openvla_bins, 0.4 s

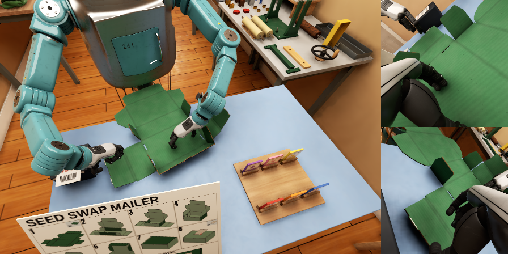R -286 132 647, -7 63 77, 67 -54 50, 36, tips 15 12 112, 16 82 113, 6 44 74. L -29 53 756, -3 54 84, 87 -40 29, 75, tips 16 -1 124, 21 -90 126, 5 -91 124. Base. Camera 667, 0 -57 -82

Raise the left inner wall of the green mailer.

128 128 128 128 128 128 251 129 110 137 133 146 136 126 176 169 128 128 128 128 128 128 194 128 128 128 128 128 128 128 128 128 128 128 128
